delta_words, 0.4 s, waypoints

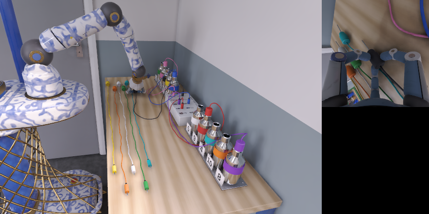R -138 543 1233, -16 75 64, 17 66 -73, 26, tips 0 -21 131, 19 10 132, -18 9 131. Base. Camera 559, 3 47 88, 100 -6 0

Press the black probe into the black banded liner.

R right 5 up 57 near 8 ccw 1 close 15t500504498i490495494m510496495 B500500500
